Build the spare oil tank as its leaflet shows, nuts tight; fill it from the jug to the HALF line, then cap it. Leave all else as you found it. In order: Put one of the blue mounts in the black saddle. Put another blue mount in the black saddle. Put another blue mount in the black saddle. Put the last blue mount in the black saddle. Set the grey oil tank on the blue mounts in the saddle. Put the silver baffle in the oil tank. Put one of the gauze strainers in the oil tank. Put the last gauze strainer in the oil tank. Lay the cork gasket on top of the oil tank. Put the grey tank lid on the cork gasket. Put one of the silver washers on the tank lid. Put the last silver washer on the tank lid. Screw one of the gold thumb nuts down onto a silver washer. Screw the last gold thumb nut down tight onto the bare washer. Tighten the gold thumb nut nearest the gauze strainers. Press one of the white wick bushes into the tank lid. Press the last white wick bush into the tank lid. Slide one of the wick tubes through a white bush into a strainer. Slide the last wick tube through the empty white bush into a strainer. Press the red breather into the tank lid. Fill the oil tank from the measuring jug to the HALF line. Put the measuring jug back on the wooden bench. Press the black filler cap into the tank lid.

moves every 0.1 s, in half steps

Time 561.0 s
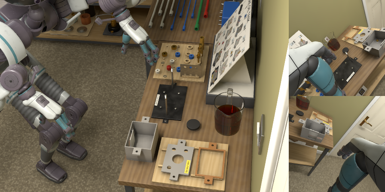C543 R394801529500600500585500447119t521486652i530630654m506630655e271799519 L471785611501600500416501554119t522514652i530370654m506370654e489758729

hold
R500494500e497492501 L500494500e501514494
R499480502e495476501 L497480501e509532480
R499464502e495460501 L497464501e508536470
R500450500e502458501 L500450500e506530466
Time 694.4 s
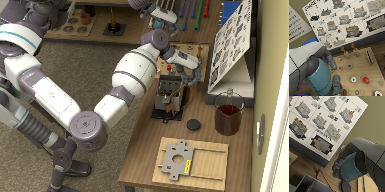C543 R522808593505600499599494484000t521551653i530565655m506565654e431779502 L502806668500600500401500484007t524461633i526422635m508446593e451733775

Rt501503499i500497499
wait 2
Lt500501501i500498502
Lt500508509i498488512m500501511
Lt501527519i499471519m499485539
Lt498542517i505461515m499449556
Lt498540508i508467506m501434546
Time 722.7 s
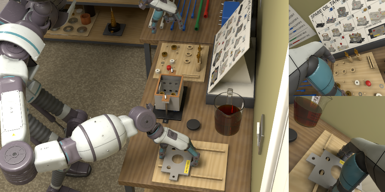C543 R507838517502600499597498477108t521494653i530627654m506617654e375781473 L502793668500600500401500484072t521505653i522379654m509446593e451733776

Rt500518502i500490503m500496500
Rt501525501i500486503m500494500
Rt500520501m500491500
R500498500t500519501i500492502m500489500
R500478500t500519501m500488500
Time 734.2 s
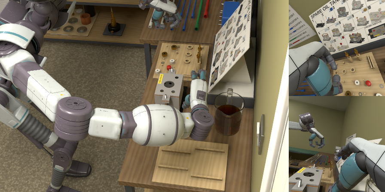C543 R523802573482564575535433565116t521489653i530626655m506626654e423753494 L502793668500600500401500484007t524461633i527422635m508446593e451734776

hold
R506500488506518507500
R512498479510534516500
R514498472513542522500e442504460 L500500500
R515496474513544522500e444498463
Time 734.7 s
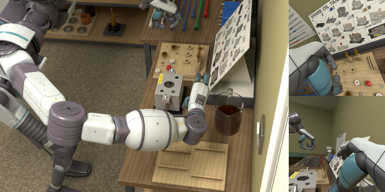C543 R525801570491558581552434554116t521489653i530626655m506626654e416754489 L502793668500600500401500484007t524461633i527422635m508446593e451734776

R515498474513544522500e443504464
R515498474513544522500
R515498474513544522500
R513498476513546522500
R513496476513546522500
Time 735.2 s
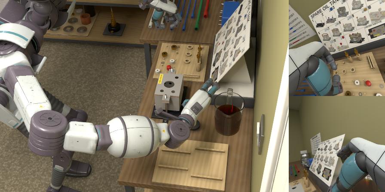C543 R530800565510550586577441525116t521489653i530626655m506626654e402756481 L502793668500600500401500484007t524461633i527422635m508446593e451733776

R513496476513544522500
R515494476513544522500
R515496478511542520500
R511498483508534517500
R508498488507526511500
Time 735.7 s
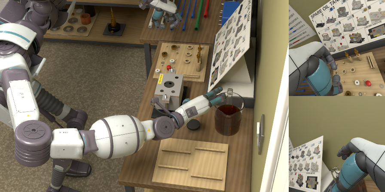C543 R534799559534545583590458486116t521489653i530626655m506626654e391761476 L502793668500600500401500484007t524461633i527422635m508446593e451733776

R506498490506520509500
R506500490506518509500
R506498492506518509500
R506500492504518509500
R506498490504518507500
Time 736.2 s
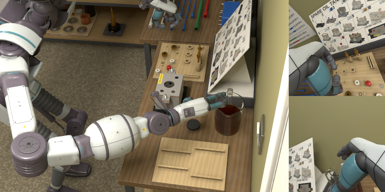C543 R536799556543544579589467469116t521489653i530626655m506626654e386775475 L502793668500600500401500484007t524461633i527422635m508446593e451733776

R506498490504518507500
R506500490506518509500
R506498492506520509500e497544507 L498508490
R510502490509530514500e502546510 L493536463
R511502487512538518500 L487562433502500498500
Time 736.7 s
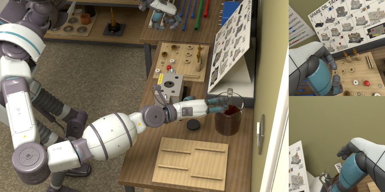C543 R538799554553545572585478451116t521489653i530626655m506626654e384788477 L502796666500600500401500484007t524461633i527422635m508446593e453734774

R515502484513544522500 L485574417e569500425
R513508487513544522500 L483578418501500496500e569508417
R512508489511542520500 L483580426e564518420
R510522491508536519500 L483586436499502496500e557532425
R516548488505520511500 L489586453e544536441
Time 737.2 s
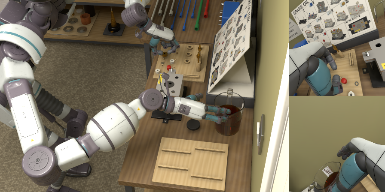C543 R542801549568549555564498423116t521489653i530626655m506626654e391796481 L498816646503600501401503484007t524461633i527422635m508446593e470737753

R516578488 L495588470e533546456
R510596491 L497590486e523550474
R503586497 L499580494e517544484
R498560500 L498554500
R498526502 L500524500
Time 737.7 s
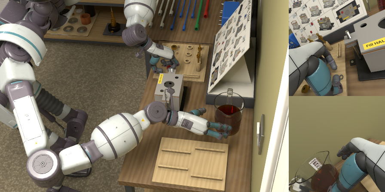C543 R544820547568550553562500421116t522489653i530626655m506626654e390804484 L497835642503600501401503484007t524461633i527422635m508446593e476748746

R498504500 L498506500
R500504500 L498504500
hold
hold
hold
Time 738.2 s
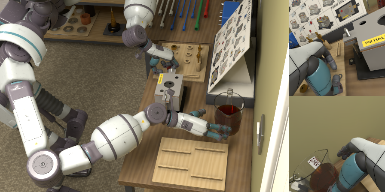C543 R544822547568550553561500421116t522489653i530626655m506626654e390805484 L497837642503600500401503485007t524461633i527422635m508446593e476749746

hold
L498516500
L498530500500498500500
L500530500
R500500500 L502516500
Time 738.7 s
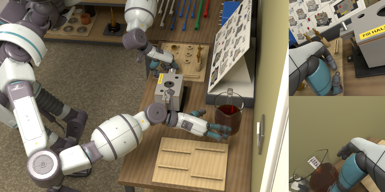C543 R544822547568550553561500421116t522489653i530626655m506626654e390805484 L497842642503600500401503484007t524461633i527422635m508446593e477752745

L500508500
hold
hold
Lt500499500i500501500
Lt500495500i500504500
hold
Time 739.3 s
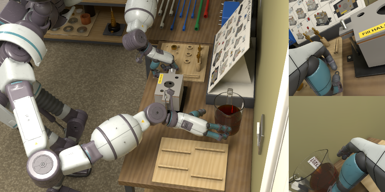C543 R544822547568550553561500421116t522489653i530626655m506626654e390805484 L497842642503600500401503484003t524458633i527424635m508446593e477752745

Li500504501
Lt500498501i501504501
Lt500498501i501504501
Lt500502500i500501500
Lt500499499i500502499m500500499
L500502500t500498498i500503498m500501496
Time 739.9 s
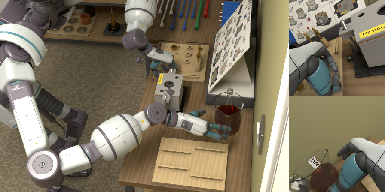C543 R544822547568550553561500421116t522489653i530626655m506626654e390805484 L497842642503600500401503484000t524457633i527428635m508446593e477752746

L500494500i500502499
L500488500t500496498i500503499m500500496e499488496
L500482500m500500496e498482500
L500482500t500498499i500502499m500500496
L500486500t501498499m500499497
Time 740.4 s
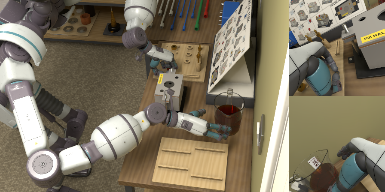C543 R544822547568550553561500421116t522489653i530626655m506626654e390805484 L497839642503600500401503484000t524457633i527428636m509446586e477750746

L500492500
L500496500
hold
hold
L500454500
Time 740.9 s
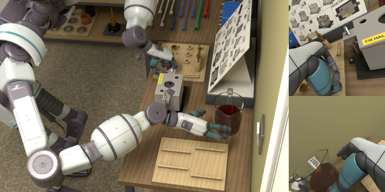C543 R544822547568550553561500421116t522489653i530626655m506626654e390805484 L497838642503600500401503484000t524457633i527428635m509445584e476749746

L500408498e486450511
L499382496e482428510
R498500500500502500500 L498388490e485434499
L500400465m500500501e500444473
L502422436t500497499i500503499m501500500e517454441
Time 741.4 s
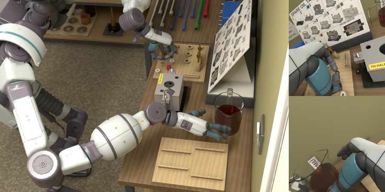C543 R544822547569550553561500421116t522489653i530626655m506626654e390805484 L497815640504600500401504484000t524457633i527428635m509445584e473735746

L502454409m500500499e532464405
L502480391t500498499i500502499e538476389
L500494383m499500500e538488380
L498498385m500500501e534498377
L499498387e526498381
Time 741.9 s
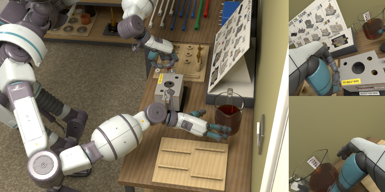C543 R544822547569550553561500421116t522489653i530626655m506626654e390805484 L497806613503600501401503484000t524457633i527428636m508445584e482730719

R500498500 L499498387t500497499i500503499e518496383
L498500385m500500499e515504384
L499502389i501504498e508504390
L501510405t501496499m500500498
L500522430m500500498
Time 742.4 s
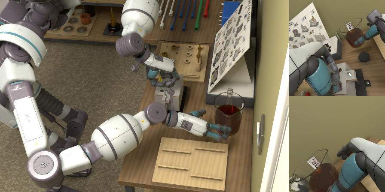C543 R544823547569550553561500421116t521489653i530626655m506626654e390806484 L497807585503600501401503484000t524457633i527428636m509445583e485730690

L499520461
L499518488m500500498
L500510502m500500499
Lt500497498i500502499m500500501
Lm500500503
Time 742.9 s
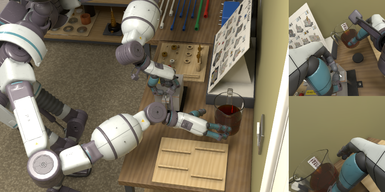C543 R544822547569550553561500421116t522489653i530626655m506626654e390805484 L497811580503600501401503484000t524457634i527428636m509445581e486733685

hold
Lm500500502
hold
hold
L502504502
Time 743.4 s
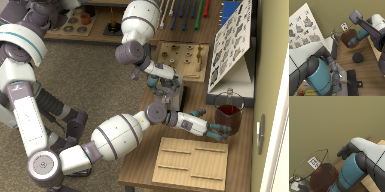C543 R544822547569550553561500421116t522489653i530626655m506626654e390805484 L497811580503600500401503484000t524457633i527428636m509445584e486733685

L502506502
L502510502
L500514500
L500520500
L500522500e501504496
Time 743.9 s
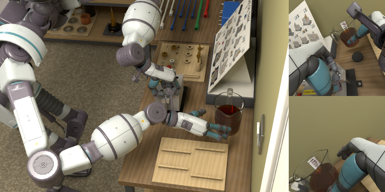C543 R544822547569550553561500421116t522489653i530626655m506626654e390805484 L498814580503600500401503484000t524457633i527428636m509445584e486735685

L500518500e502506498
L500512500e501506496
Le500502500
hold
hold
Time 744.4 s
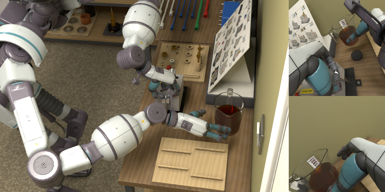C543 R544823547569550553561500421116t521489653i530626655m506626654e390806484 L498817580503600500401503484000t524457633i527428636m509445584e487736685

hold
hold
hold
Lt500499499i500502499
Lt501500500i500501500
Lt500501500i500499500
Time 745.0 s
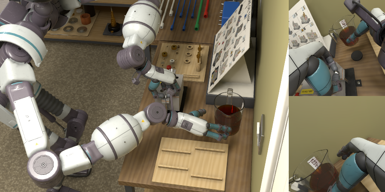C543 R544822547569550553561500421116t522489653i530626655m506626654e390806484 L498816580503600500401503484000t524457633i527428636m509445584e487735685

hold
Lt500502500i500498500
Lt500505500i499495500m500500504
Lt500503500m500500506
Lt500502500m500500506
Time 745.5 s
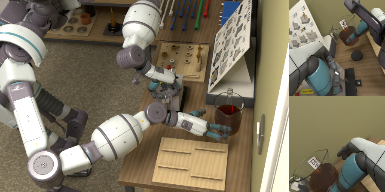C543 R544822547569550553561500421116t522489653i530626655m506626654e390806484 L498816580503600500401503484006t524461633i526423636m509446589e487735685

Lm500500504
hold
L500480508m500500502
L499444523500498500500
L499436548500494500500
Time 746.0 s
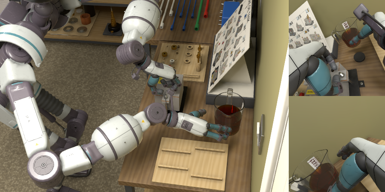C543 R544822547569550553561500421116t522489653i530626655m506626654e390806484 L498812582503600500401503483007t524461633i526422636m509446593e486733687

L497462577500490500500e495476567
L497496595500490502500e495490579
L500506600500490502500e492494584
L500510600502488502500
L498506599502488500500
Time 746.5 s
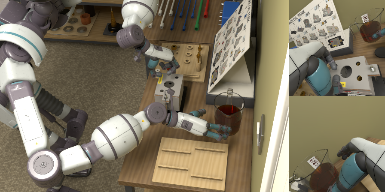C543 R544822547569550553561500421116t522489653i530626655m506626654e390805484 L497808607503600500404503473007t524461633i526422636m509446593e484730708

L496506597502488500500e487502585
L496506599502488502500e482502584
L498506599502488502500e478502585
L498508601502488502500e475508588
L500506598502488500500e471506589
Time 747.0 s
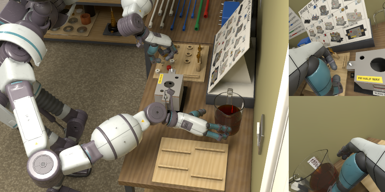C543 R544822547569550553561500421116t522489653i530626655m506626654e390805484 L496810633503600501407503464007t524461633i526422636m509446593e479732730

L498506599500488500500e465508590
L496508597500488502500e462510587
L498506599502488502500e458510587
L499514595502488500500e458516585
L498528591502488500500e460526577
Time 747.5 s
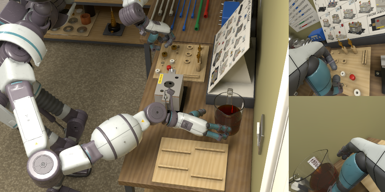C543 R544822547569550553561500421116t522489653i530626655m506626654e390805484 L495812655503600501411503455007t524461633i526422636m509446593e469735754

L497552575502490500500e471536560
L499574549e487540532
L499592525e502546510
L500594508e513548493
L500580500e515540493
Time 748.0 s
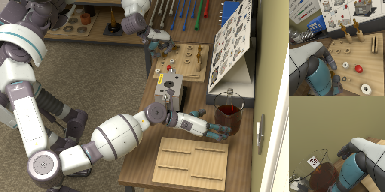C543 R544823547569550553561500421116t521489653i530626655m506626654e390806484 L495831667503600502413504451007t524461633i526422636m509446593e466746762

L500546498
L498522500
L498504500
L500502500
hold
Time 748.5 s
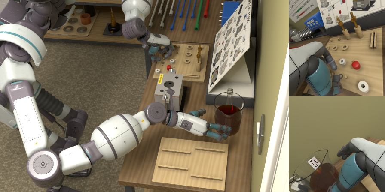C543 R544822547569550553561500421116t522489653i530626655m506626654e390805484 L495837667503600502413504451007t524461633i526422636m509446593e468749760

hold
hold
hold
L498516500
L498532500498500500500
L500532500
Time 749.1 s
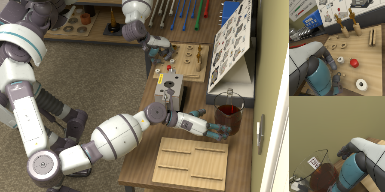C543 R544822547569550553561500421116t522489653i530626655m506626654e390805484 L494840666503600502413504451007t524461633i526422636m509446593e468751760

L500520500
L500508500500500500500
hold
Lt500498500i500502500
Lt500495500i501505500
hold
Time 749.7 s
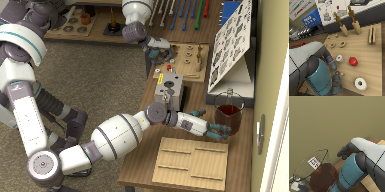C543 R544822547569550553561500421116t522489653i530626655m506626654e390805484 L494842666503600501413503451004t524459633i527424635m509446593e468753760

Li501504500
Lt500497500i500504500
Lt500502500i499500500
Lt500500499i500501499m500500498
Lt500499499i500502499m500501496
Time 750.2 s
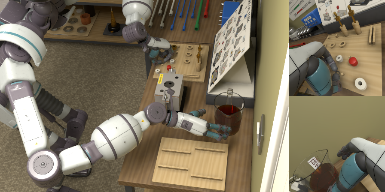C543 R544822547569550553561500421116t522489653i530626655m506626654e390805484 L494842666503600501413503451000t524457633i527428635m509446593e468753760

L500500500t500497499i500503499
L500494500m500500496e500490500
L500488500m500500496e500484498
L500482500m500500496e498488498
L500482500t500499500i500502500m500500496
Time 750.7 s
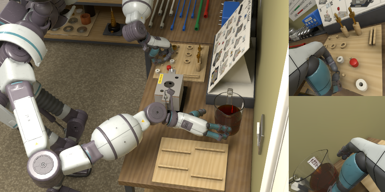C543 R544822547569550553561500421116t522489653i530626655m506626654e390805484 L495841666503600501413503451000t524457633i527428635m509446586e468750760

L500488500m500499498
L500492500t500498499m500499500
Li500502499
hold
hold
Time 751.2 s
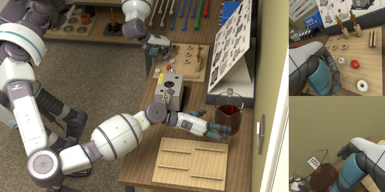C543 R544822547569550553561500421116t522489653i530626655m506626654e390805484 L494838666503600501413503451000t524457633i527428636m509445584e468750761

L508474463
Re500500498 L516446425e540466431
L522430401e547452409
L522432401e541454411
L521432405
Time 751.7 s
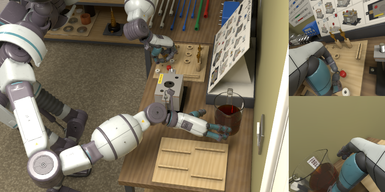C543 R544823547569550553561500421116t521489653i530626655m506626654e390805484 L498826649503600502413503451000t524457633i527428636m509445584e476742745

L520430407i501503498
L520432407t501497499e526462416
L522436407m500500499e521462413
L520454415t500496499i500504499m500500498e517470422
L514478433m500500497
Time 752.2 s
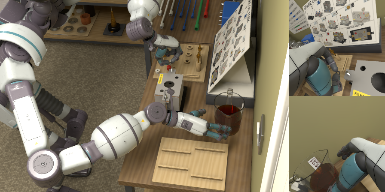C543 R544822547569550553561500421116t522489653i530626655m506626654e390805484 L503811628503600502413503451000t524457633i527429635m509445584e482733723

L508496463
L504508489t501496498
Li501503498
L500506502t501498499i501502498m500500501
Lm500500502
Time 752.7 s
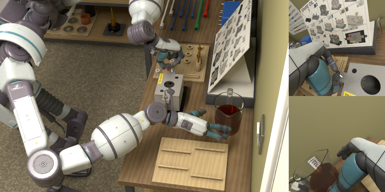C543 R544822547569550553561500421116t522489653i530626655m506626654e390805484 L505811622503600501413503451000t524457633i527429636m509445582e484734718

Lm500500503
hold
hold
L498502502
L499506504
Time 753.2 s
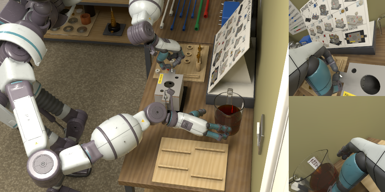C543 R544822547569550553561500421116t522489653i530626655m506626654e390805484 L505811622503600501413503451000t525457634i528429635m509445584e484734718

L498510502
L500514502
L500520500
L500522500
L500518500
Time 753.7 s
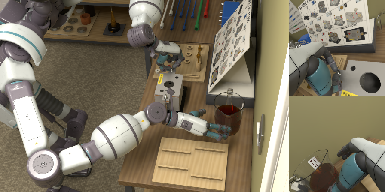C543 R544822547569550553561500421116t522489653i530626655m506626654e390805484 L505815622503600502413503451000t525457633i528429635m509445584e484737718

L500510500
L500506500
hold
hold
hold
Lt500499500i500501500
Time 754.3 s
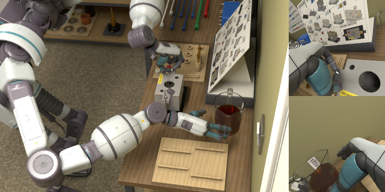C543 R544822547569550553561500421116t522489653i530626655m506626654e390805484 L505817622503600501413503451000t525457633i528429635m509445584e484738718

Lt501500500i500501500
Lt500501500i500499500
hold
Lt500502500i500498500
Lt499504500i499495500m500500504
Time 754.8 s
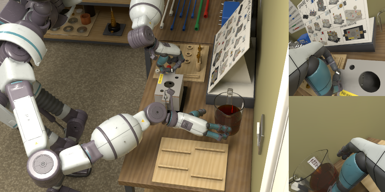C543 R544822547569550553561500421116t522489653i530626655m506626654e390805484 L505817622503600501413503451001t525458634i528428635m509445584e484738718

Li499495500m500501506
Li499496500m500500506
Lm500500504
hold
L500488500
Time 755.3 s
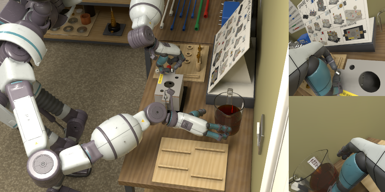C543 R544822547569550553561500421116t522489653i530626655m506626654e390805484 L505816622503600501413503451008t524462634i526423635m509446592e484738718

L500466500m500500501e494478501
L500448500e488454503
L498442500e484438500
L498452500e483440498
L500472500e489464498
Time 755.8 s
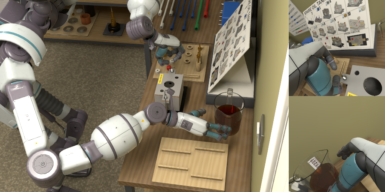C543 R544822547569550553561500421116t522489653i530626655m506626654e390805484 L505805622503600501413503451008t524462634i526423635m509446593e481727719

L500490500
hold
hold
hold
hold
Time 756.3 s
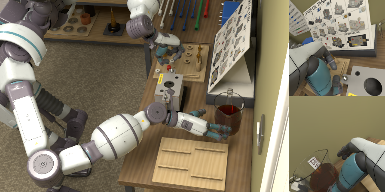C543 R544822547569550553561500421116t522489653i530626655m506626654e390805484 L505804622503600501413503451008t524462634i526423635m509446593e481725719

Lt500500501i500498503m500500501
Lt501507509i499488513m499499514
Lt500526519i500468520m498487538
Lt501539518i506457514m499453555
Lt499538508i506464503m501429543
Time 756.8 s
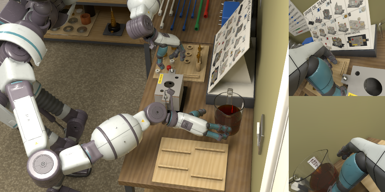C543 R544822547569550553561500421116t522489653i530626655m506626654e390805484 L505804622503600501413503451075t525494654i529381656m507417645e481725719

Lt498525500i507482498m502449520
Lt497513498m502471502
Lt498506499m501488500
hold
hold
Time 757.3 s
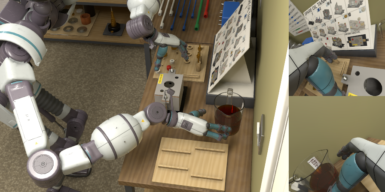C543 R544822547569550553561500421116t522489653i530626655m506626654e390805484 L505804622503600501413503451119t522513652i534370654m509370655e481725719

Lt500501500
hold
L500502508500502500500t500492502i500505501m500503500
L499510523500508500500t500488502i500509501m500506500
L496516536500512500500t500486501i500510501m500509500
L495518540500514502500t500489500i500510500m500510500
